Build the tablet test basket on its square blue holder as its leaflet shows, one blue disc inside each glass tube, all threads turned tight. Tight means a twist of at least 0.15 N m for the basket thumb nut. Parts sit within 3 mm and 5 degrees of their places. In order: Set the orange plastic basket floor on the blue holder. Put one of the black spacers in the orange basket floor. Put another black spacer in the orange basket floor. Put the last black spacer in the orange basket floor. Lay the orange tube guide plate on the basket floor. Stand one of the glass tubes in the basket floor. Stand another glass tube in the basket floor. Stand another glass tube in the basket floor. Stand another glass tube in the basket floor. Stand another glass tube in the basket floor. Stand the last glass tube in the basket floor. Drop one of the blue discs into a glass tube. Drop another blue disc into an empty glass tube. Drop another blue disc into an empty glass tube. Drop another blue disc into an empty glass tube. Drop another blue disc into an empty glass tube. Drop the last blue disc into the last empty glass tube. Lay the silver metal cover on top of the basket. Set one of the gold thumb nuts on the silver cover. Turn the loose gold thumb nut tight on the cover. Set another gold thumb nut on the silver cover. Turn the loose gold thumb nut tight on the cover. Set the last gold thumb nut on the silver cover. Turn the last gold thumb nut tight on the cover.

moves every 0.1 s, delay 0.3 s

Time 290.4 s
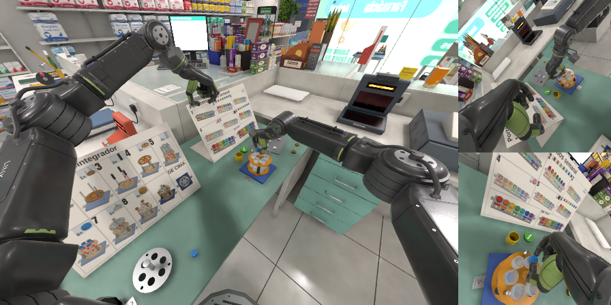C542 R538612382500600501468500595007t518531607i518562608m506545565r490542558l478541553e586556294 L482556378502600500413501452016t517475607i517431608m507456574r490459566l479461560e420537312

R502500499
R502501499
R502503498
R501504498
R501503498
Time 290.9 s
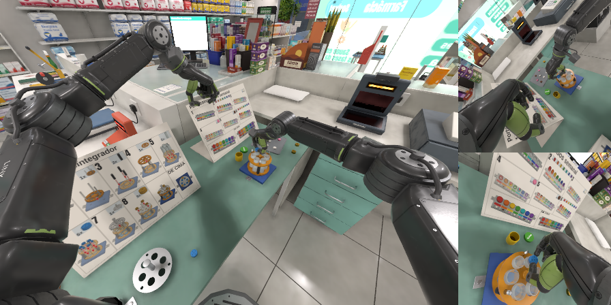C542 R538612382500600501468499595007t518531607i518562608m506545565r490542558l478541553e586556294 L482556378502600500413501452016t517475607i517431608m507456574r490459566l479461560e420537312

hold
hold
R501500498
Rt499502499i500497499r500501500
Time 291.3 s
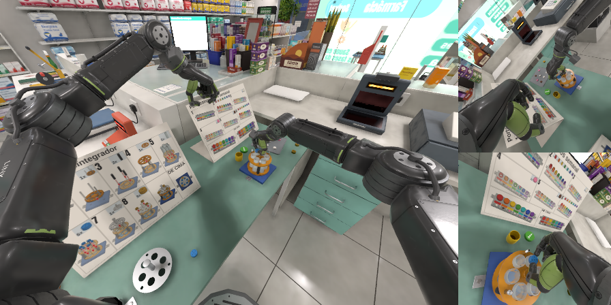C542 R538614382500600501468499595007t518531607i518562608m506545565r490542558l478541553e586557294 L482556378502600500413501452016t517475607i517431608m507456574r490459566l479461560e420537312

Rt500501500i500499500r500501500
R500499499t500499500i500501500r500499500
Rt500496500i500503500r500499500
Rt500494500i500506500
R501499498i499506500m500499504r500500503l500498502
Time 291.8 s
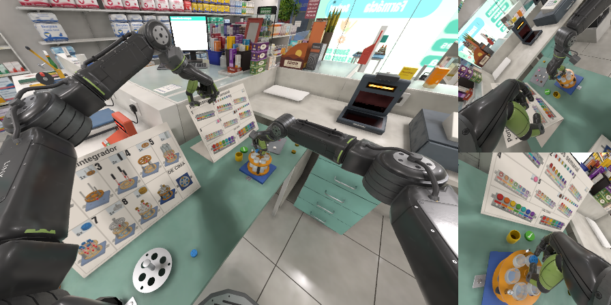C542 R538614382500600501468500595007t518531607i518562608m506545565r490542558l478541553e586557294 L482556378502600500413501452016t517475607i517431608m507456574r490459566l479461560e420537312

Rt499498500m500499507r500499504l500499504
Rm500499507
Rm500500505l500500502
Rm500500503r500500502l500500502
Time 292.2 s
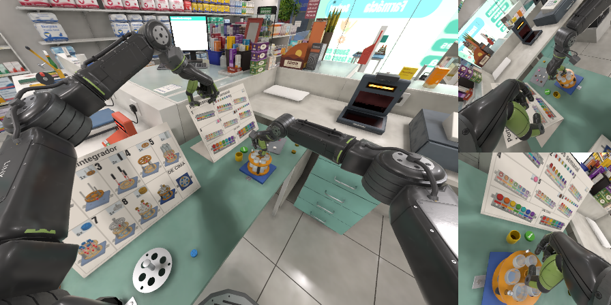C542 R538614382500600501468500595015t518526607i518567608m506544565r490541558l478541553e586557294 L482556378502600500413501452016t517475607i517431608m507456574r490459566l479461560e420537312

Rr500500502
Rm500500501r500500502
Rr500500502l501500501
R501498498r500500502l501500501
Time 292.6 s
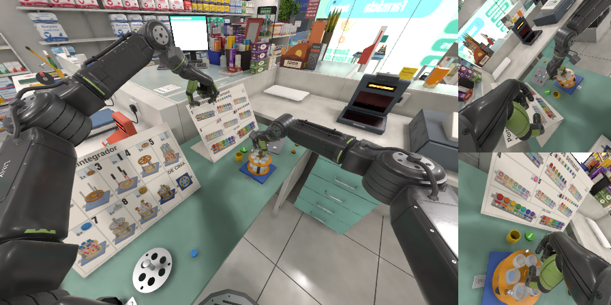C542 R538614382500600501468500595016t517525607i517569608m506543573r490540563l478540557e586557294 L482556378502600500413501452016t517475607i517431608m507456574r490459566l479461560e420537312

R501493498r500500502
R501485498l500499501
R501473498
R502461498t500497500i500503500e499481501
R504454498e498476501
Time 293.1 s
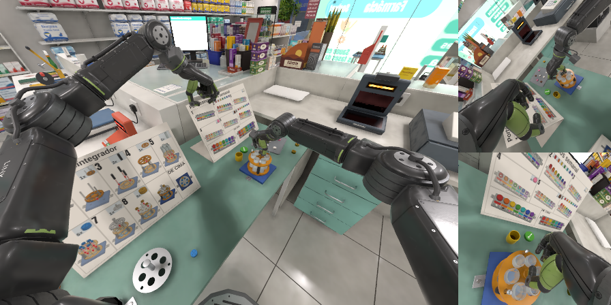C542 R538612382500600501468499595016t517525607i517569608m506543574r490540566l479540559e586557294 L482557378502600500413501452016t517475607i517431608m507456574r490459566l479461560e420537312

R504451498
R504452497
R504451497
R504453498
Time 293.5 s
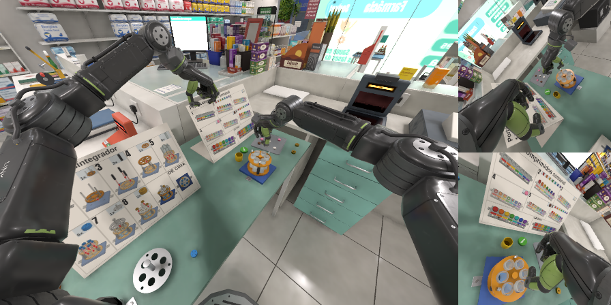C542 R539596382500600501468499595020t517523607i517571608m506543574r490540566l478539559e587549293 L482557378502600500413501452016t517475607i517431608m507456574r490459566l479461560e420537312

R504455498
R504462497e491480499
R503468497e491483499
R502477498
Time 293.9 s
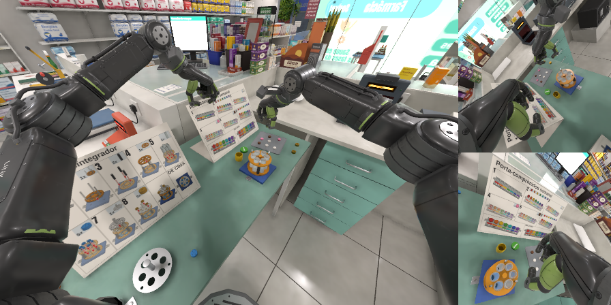C541 R540576382500600501468499595020t517522607i517572608m506543574r490540566l478539559e586540293 L482557378502600500413501452016t517475607i517431608m507456574r490459566l479461560e420537312

R501485498
R502492498
hold
R501499498
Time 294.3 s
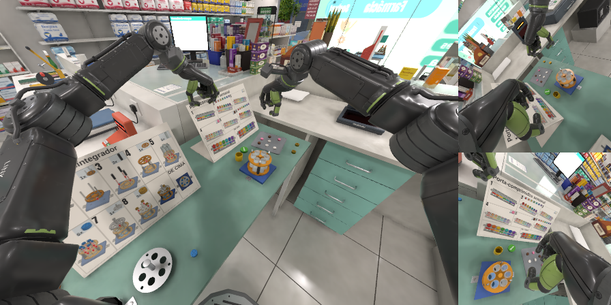C541 R541564381500600501467499595020t517522607i517572608m506543574r490540566l478539559e584533292 L482557378502600500413501452016t517475607i517431608m507456574r490459566l479461560e420537312

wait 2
B502500506
B504499516
B507498528
B510498539
